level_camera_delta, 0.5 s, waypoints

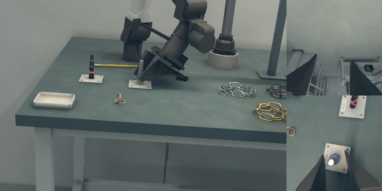R 16 378 1153, -50 85 -19, -33 1 94, 46. L 472 296 771, -5 89 -46, 97 -7 -23, 75. Camera 412, 2 36 93, 100 -7 0

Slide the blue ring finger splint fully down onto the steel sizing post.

R501465503500501500500 L500500500
